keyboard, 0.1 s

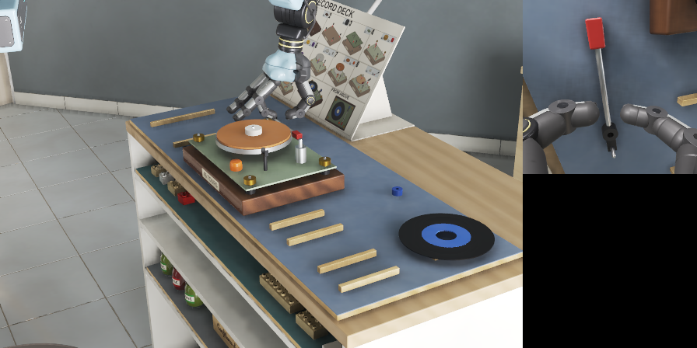R 20 757 1945, -16 99 -5, -94 -16 -29, 22, tips 0 -24 158, 30 122 159, 0 21 160, -30 122 159. Base. Camera 795, -2 42 91, 100 4 0

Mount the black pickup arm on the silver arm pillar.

> f5
